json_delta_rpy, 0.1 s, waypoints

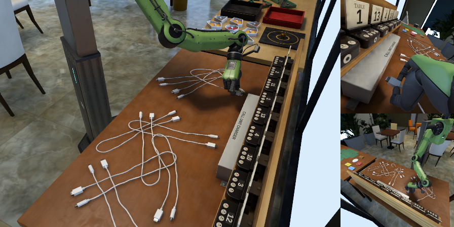R 344 -586 871, 4 -25 -97, -87 -48 9, 6, tips 18 32 106, 18 61 108, 6 46 63, -10 43 55. Base. Camera -366 -1206 1536, 40 64 -65, 85 -53 1

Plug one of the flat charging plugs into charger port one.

{"arm": {"position": {"x": -9.4, "y": 14.5, "z": -14.8}, "rotation": {"roll": -0.2, "pitch": -0.3, "yaw": -0.5}, "grip": 0.00, "thumb": {"thumb_x": 1.2, "thumb_y": 7.2, "thumb_z": -3.2}, "index": {"index_x": 1.7, "index_y": -8.9, "index_z": -4.9}, "middle": {"middle_x": 0.0, "middle_y": -0.9, "middle_z": 0.9}, "ring": {"ring_x": 0.0, "ring_y": -0.8, "ring_z": 0.9}}}
